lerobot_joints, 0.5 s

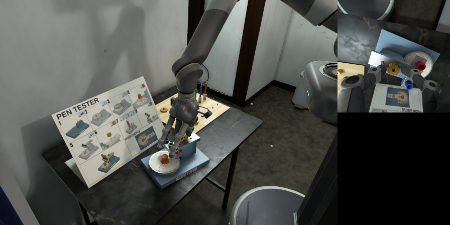R joints 16 55 39 109 -69 44 -22, 548 140 129, 0 0 -100, 32 95 0, 35, tips 0 -30 176, 30 124 157, 0 28 178, -30 122 159. Torso joints 872. Base. Camera 368 853 745, 27 -78 -57, -95 -32 -1
{"j1.pos": 16.2, "j2.pos": 55.5, "j3.pos": 39.5, "j4.pos": 109.1, "j5.pos": -69.4, "j6.pos": 44.1, "j7.pos": -22.4, "grip.pos": 23, "thumb_x.pos": 0.0, "thumb_y.pos": -29.9, "thumb_z.pos": 176.1, "index_x.pos": 30.3, "index_y.pos": 124.5, "index_z.pos": 157.1, "middle_x.pos": 0.0, "middle_y.pos": 27.9, "middle_z.pos": 178.0, "ring_x.pos": -30.3, "ring_y.pos": 122.1, "ring_z.pos": 159.4, "t1.pos": 872.3, "forward.pos": 0.0, "left.pos": 0.0, "turn_left.pos": 0.0}

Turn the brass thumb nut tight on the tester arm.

{"j1.pos": 19.2, "j2.pos": 57.9, "j3.pos": 43.4, "j4.pos": 109.0, "j5.pos": -74.6, "j6.pos": 47.4, "j7.pos": -68.3, "grip.pos": 15, "thumb_x.pos": 0.0, "thumb_y.pos": -23.9, "thumb_z.pos": 176.1, "index_x.pos": 30.3, "index_y.pos": 123.9, "index_z.pos": 157.7, "middle_x.pos": 0.0, "middle_y.pos": 22.9, "middle_z.pos": 178.0, "ring_x.pos": -30.3, "ring_y.pos": 125.4, "ring_z.pos": 156.1, "t1.pos": 872.0, "forward.pos": 0.0, "left.pos": 0.0, "turn_left.pos": 0.0}
